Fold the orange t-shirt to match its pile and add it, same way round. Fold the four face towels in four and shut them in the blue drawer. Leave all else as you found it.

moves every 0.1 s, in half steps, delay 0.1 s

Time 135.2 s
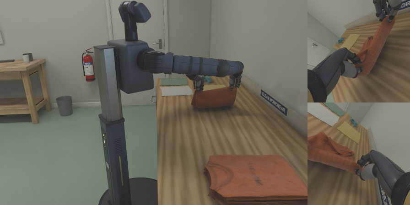C520 R628632658503599514523486596004t516543622i520562626m504562624r487558621l473559609e584575560 L576635664509599511442514420003t518458622i521439625m504440625r487445622l472443610e509598702

R486438496498518501500 L494446523499514502500e490468534
R484440496498518501500 L495446525498516501500t500484494e486468536
R483440493498518501500 L495446526498516501500
R479442492499516502500 L493448525499516502500
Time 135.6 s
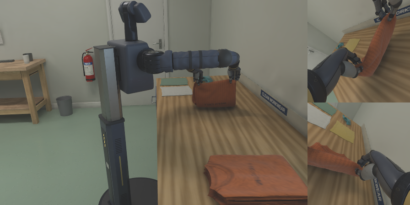C520 R625618657505599512536487592004t516543622i520562626m504562624r487558621l473559609e584562557 L574623670509599510433513427003t518458622i521439625m504440625r487445622l472443610e507591710

R477442492499518502500 L492448523499516502500t500484493i500514496m501507498l501501500
R477442492498518501500 L492446523498516501500r501502500
R475444493498518501500 L490446524498516501500i499514495
R472446492496518501500 L490446524500516500500t499483493i499514495m500507497l500501500
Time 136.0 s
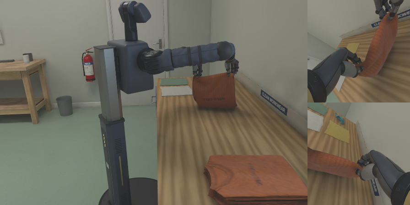C520 R621606655506599510548488587004t516543622i520562626m504562624r487558621l473559609e583552553 L573612675509599507425512435003t519458623i522440626m504441626r487445622l473444610e502585717

R472450490499516502500e491458490 L489448520501516502500l500501500e480468529
R470452490499516502500 L489448518499516502500e479466527
R467452487498518501500 L486446517499518502500i499514495m500507497r500501500
R463452488498518501500 L484446517498520501500t499482492l500501500
